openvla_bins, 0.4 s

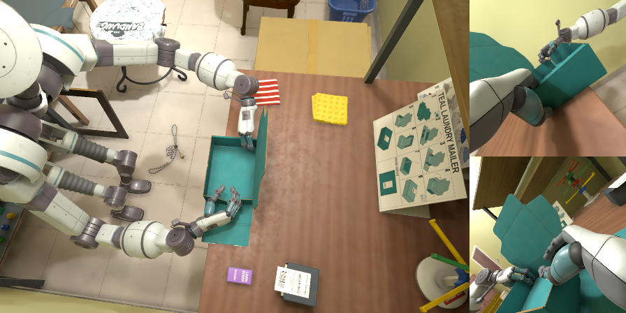R -31 134 1083, 28 -83 49, 95 15 -29, 20, tips 29 41 152, 30 81 155, 9 82 155. L 62 -56 1235, 20 70 69, 9 -71 70, 4, tips 21 -51 150, 29 -75 153, 6 -76 155. Base. Camera 1881, -3 -42 -91

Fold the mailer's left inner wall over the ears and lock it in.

128 128 128 128 128 128 57 128 128 128 128 128 128 128 128 128 125 133 124 160 164 101 0 127 139 133 128 121 131 128 125 129 128 128 128
